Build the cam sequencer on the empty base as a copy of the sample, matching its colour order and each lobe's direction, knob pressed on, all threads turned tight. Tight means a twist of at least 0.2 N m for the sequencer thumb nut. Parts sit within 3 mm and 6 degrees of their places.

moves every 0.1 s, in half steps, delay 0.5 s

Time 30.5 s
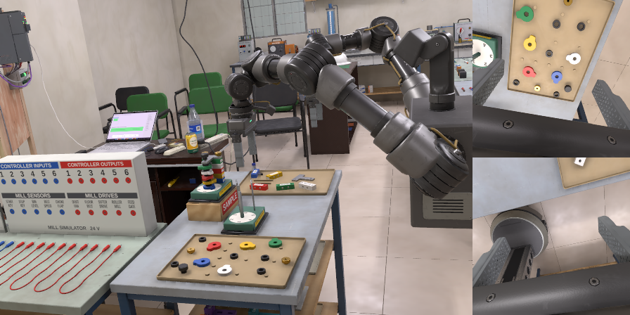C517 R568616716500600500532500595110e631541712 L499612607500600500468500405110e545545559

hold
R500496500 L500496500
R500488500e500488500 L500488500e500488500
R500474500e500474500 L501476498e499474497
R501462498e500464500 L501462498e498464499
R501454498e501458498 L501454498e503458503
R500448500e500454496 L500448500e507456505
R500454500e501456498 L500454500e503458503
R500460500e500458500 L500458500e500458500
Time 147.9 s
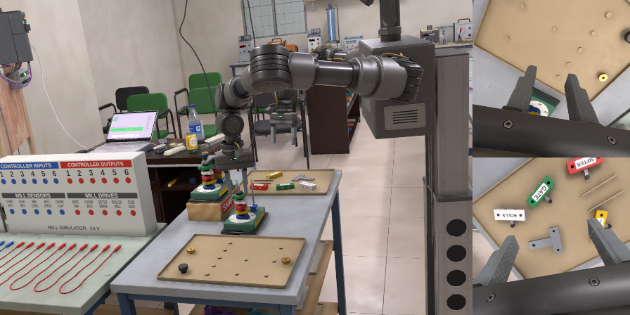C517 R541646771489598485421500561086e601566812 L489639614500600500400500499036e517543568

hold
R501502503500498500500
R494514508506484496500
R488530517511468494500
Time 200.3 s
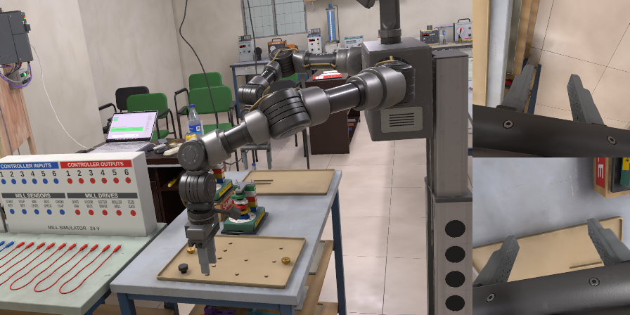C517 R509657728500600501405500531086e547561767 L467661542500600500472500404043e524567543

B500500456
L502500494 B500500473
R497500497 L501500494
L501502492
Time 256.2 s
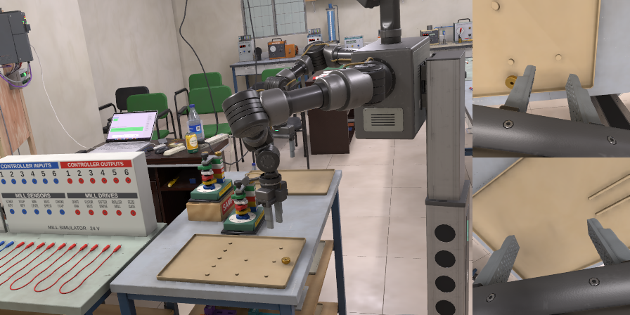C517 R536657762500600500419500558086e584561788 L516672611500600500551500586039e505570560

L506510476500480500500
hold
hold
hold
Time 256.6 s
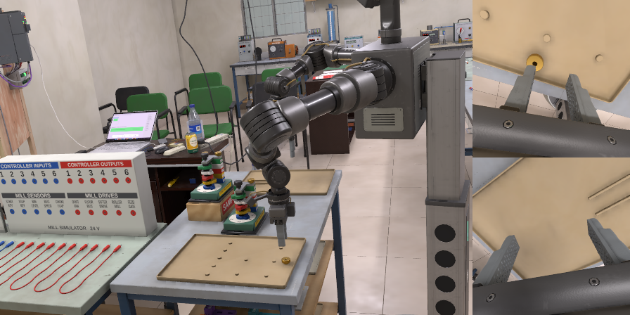C517 R536657762500600500419500558086e584561788 L520678596500600500513500599039e516575545

hold
hold
hold
L502500501
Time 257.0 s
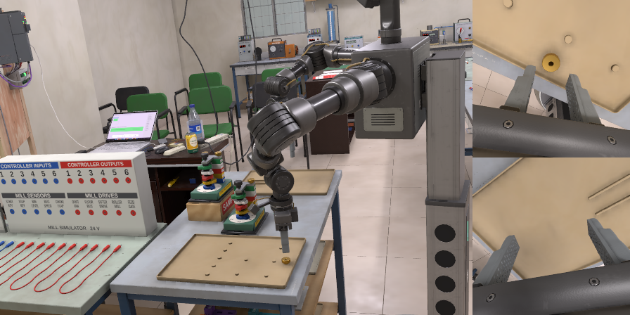C517 R536657762500600500419500558086e584561788 L520679593500600500504500600039e518575542

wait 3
L498524499
L496548498500502500500
L496550498
L496538498
L498520499
hold
hold
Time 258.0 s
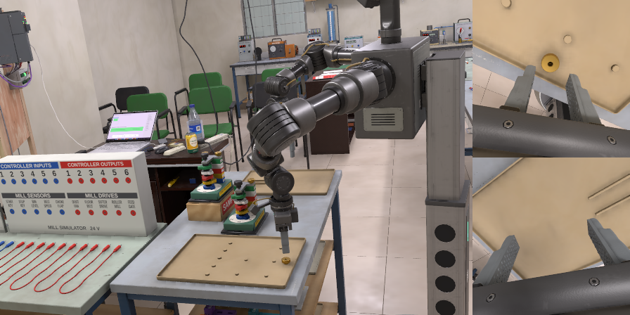C517 R536657762500600500419500558086e584561788 L520683593500600500504500600039e517578543

L502500501500500500470
hold
L500500500
hold
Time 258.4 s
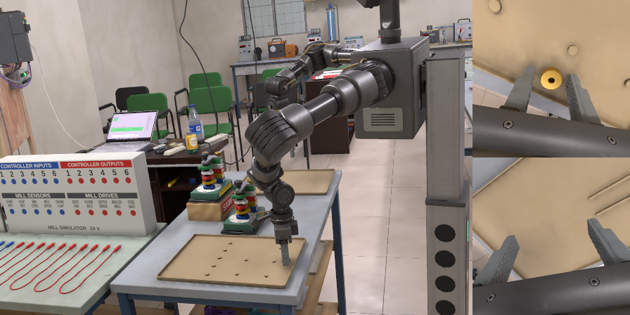C517 R536657762500600500419500558086e584561788 L520690592500600500505500600039e516580544

hold
hold
L497470507500494500500
L493442521500486500500
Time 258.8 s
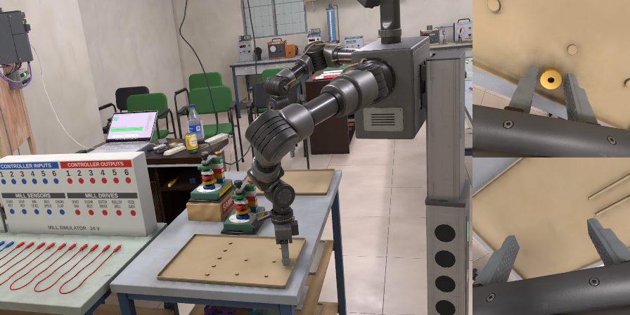C517 R536657762500600500419500558086e584561788 L520690593500600500505500600025e516580545

L483436549500468500500e470472535
L472442575498450499500e446474564
L467446586498440499500e442476577
L466448588498440499500e447476582
L468448584498440499500e452470580
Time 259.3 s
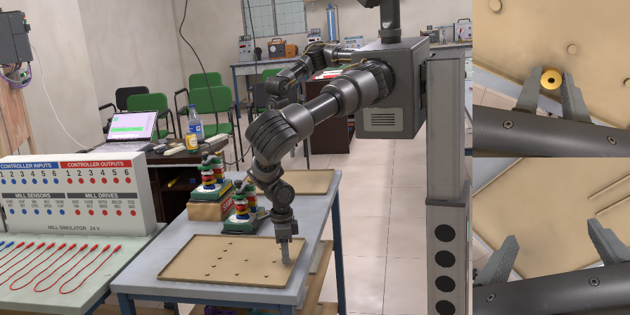C517 R536657762500600500419500558086e584561788 L520688593500600500503500600024e517579544

L470446585500440500500e459468578
L470446585500440500500e466468574
Re500498500 L469446587500438500500e470466579
L467448586500440500500e476468575
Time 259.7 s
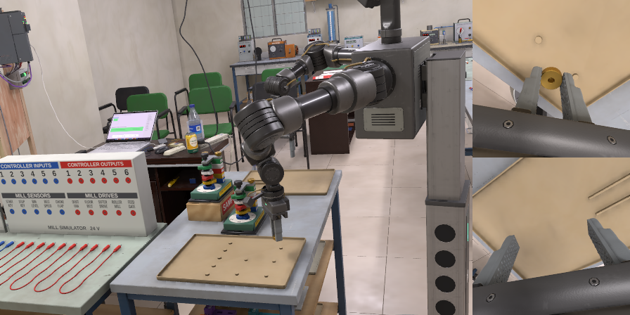C517 R536658762500600500419500558086e584561788 L514673609500600500465500594024e505572559

L466448588502440501500e482464577
L470448585500440500500e486448583
L469444587500438500500e490446583
L469446587500438500500e496448583
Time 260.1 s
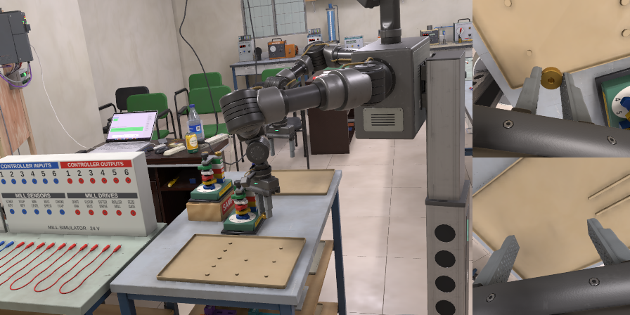C517 R536657762500600500419500558086e584561788 L507662628500600500428500569024e498565576

L468450584500440500500e502450577
L465454585502440501500e505462579
L467464586502440501500e508470582
L469486587500440500500e510482587
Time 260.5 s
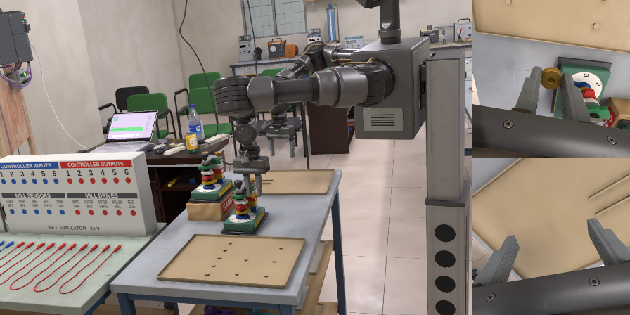C517 R535657762500600500419500558086e584560788 L500650647500600500405500530024e495555594

L470508585499440502500
L472530575501448503500
L477544564502456501500
L481546544502466501500
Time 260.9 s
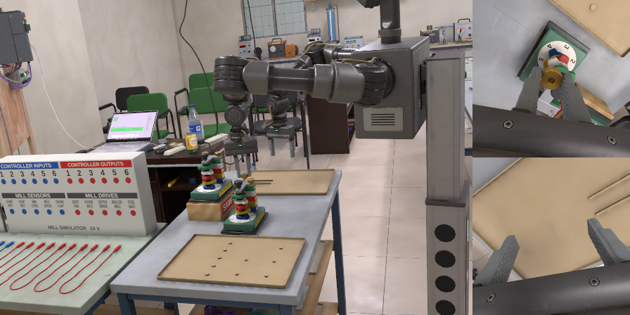C517 R536657762500600500419500558086e584561788 L494641663500600500400500490024e496548607

L486538531501476503500
L492524518499486502500
L498512510500492500500
L499506502
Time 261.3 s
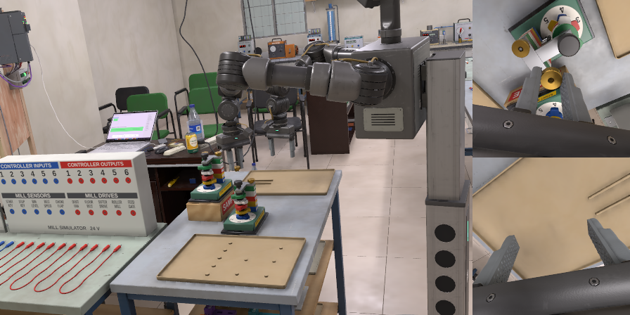C517 R536658762500600500419500558086e584561788 L487643683500600500416500446024e498552629

hold
hold
L500500500
L502500501
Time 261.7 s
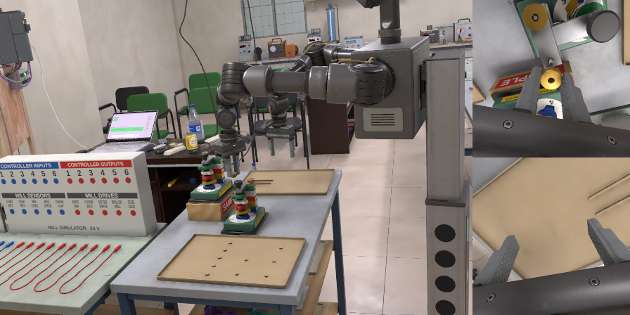C517 R536657762500600500419500558086e584561788 L485650689500600500426500433024e499557635

L506500496
L510502491
L509502489
L508502491
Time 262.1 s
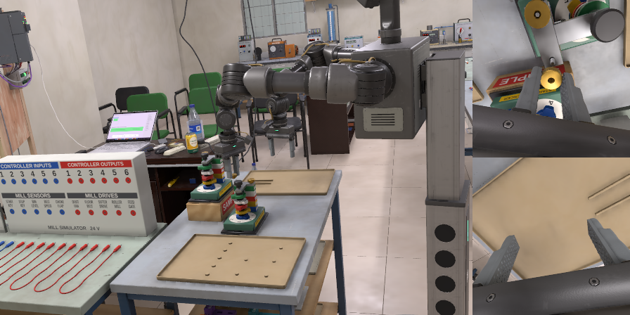C517 R536657762500600500419500558086e584561788 L485650689500600500427500432024e499558635

L507500494
hold
L500506500
L500514500
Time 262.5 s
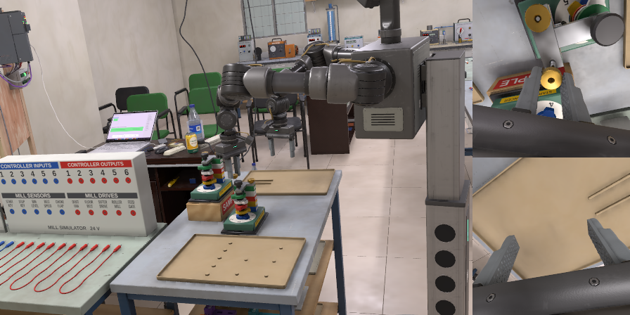C517 R536658762500600500419500558086e584561788 L486651689500600500427500432024e499558633

L500514500
L500510500
hold
hold
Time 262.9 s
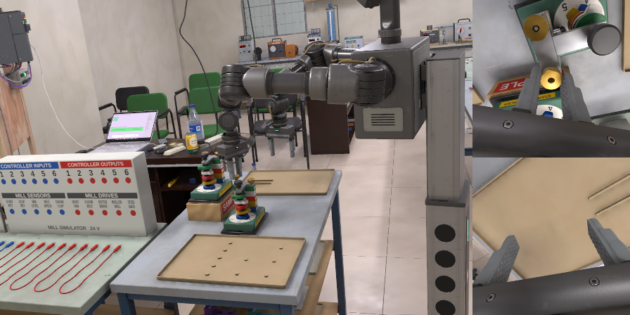C517 R536657762500600500419500558086e584561788 L487651688500600500426500432024e498558632

hold
L500502500500546500500e504484506
L500502500500590500500
L500502500499606502500
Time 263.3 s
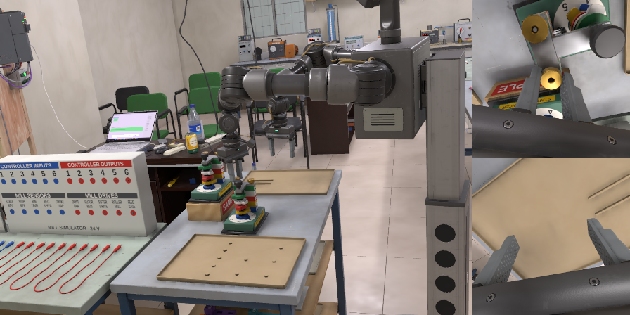C517 R536657762500600500419500558086e584561788 L487653687500600500426500432024e498560633

L500502500499606502500
L500502500500606500500e507474514
L500502500500608500500e506480511
L500502500500610500500
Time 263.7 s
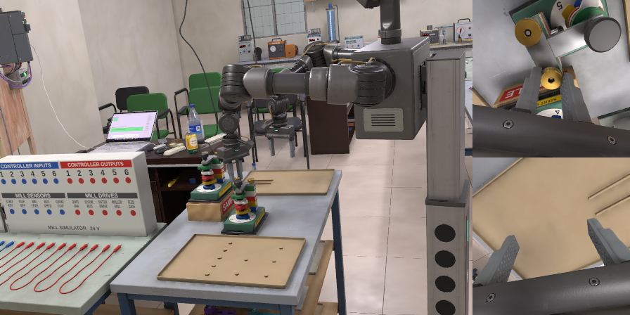C517 R536657762500600500419500558086e584561788 L487653687500600500408500460024e499557634

L500502500500608500500e499502497
L500502500500608500500
L500502500500608500500e499502497
L500502500502606501500e497508497
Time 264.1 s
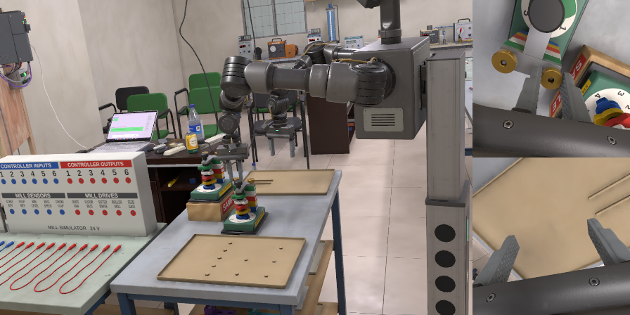C517 R536657762500600500419500558086e584561788 L487653687500600500408500538024e500552636

L500502500500606500500
L500502500500608500500e500502500
L500502500500608500500
L500502500500606500500e499502497
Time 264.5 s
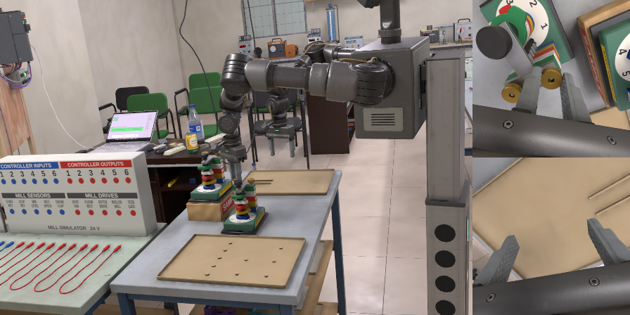C517 R536657762500600500419500558086e584561788 L487654687500600500455500589024e500552636

L500502500500610500500e497508497
L500502500501610498500
L500502500501608498500e500500500
L500502500500608500500e500502500
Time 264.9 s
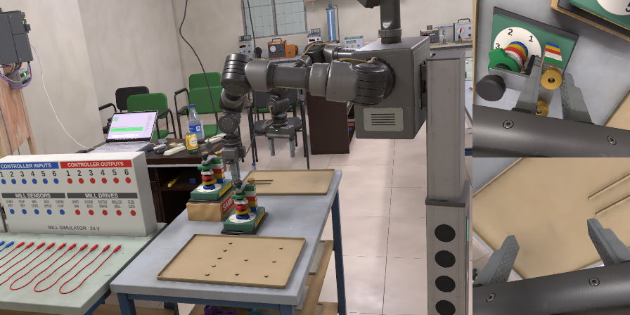C517 R536658762500600500419500558086e584561788 L487654687500600500541500591024e501551636

L500502500500608500500e499502497
L500502500500608500500e499502497
L500502500500606500500e499506502
L500502500500608500500e499508502
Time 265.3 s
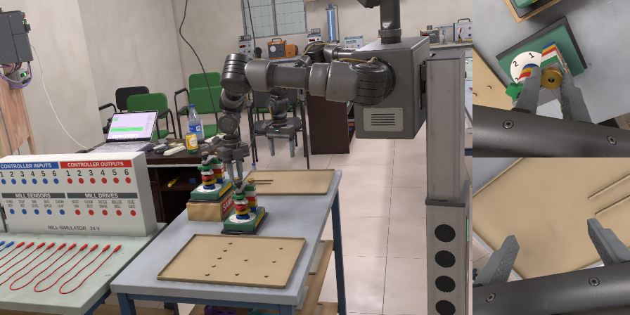C517 R536657762500600500419500558086e584561788 L487654687500600500594500533024e500552636

L500502500500608500500
L500502500500608500500
L500502500500602500500
L500502500500562500500
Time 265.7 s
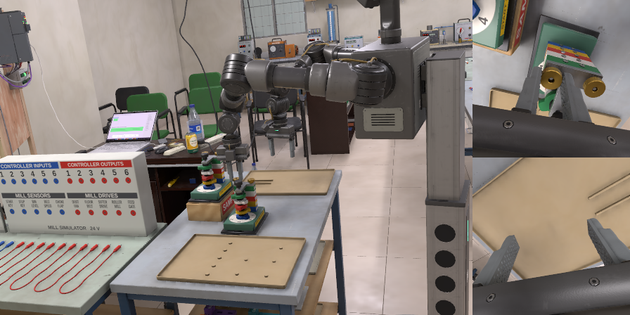C517 R536657762500600500419500558086e584561788 L487654687500600500589500454024e500552636

hold
hold
hold
L500500500500500500500
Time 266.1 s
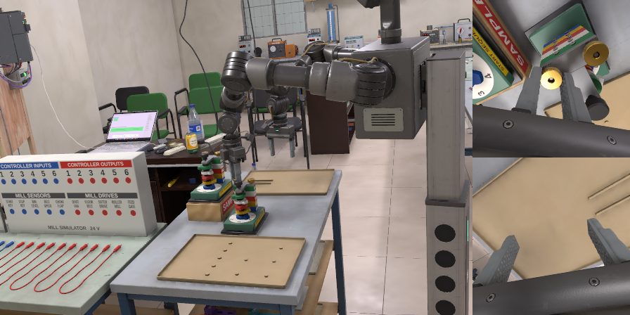C517 R536657762500600500419500558086e584561788 L487654687500600500530500405024e501549638

hold
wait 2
L500500500500500500500
hold
hold
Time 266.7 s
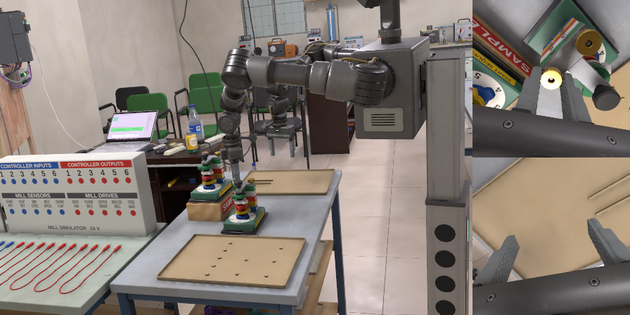C517 R536657762500600500419500558086e584561788 L487654687500600500521500402024e502548638

hold
L500500500500500500510
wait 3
L500500500500488500500
L500500500500448500500
L500502500500410500500
L501502498500392500500
L500500500500388500500
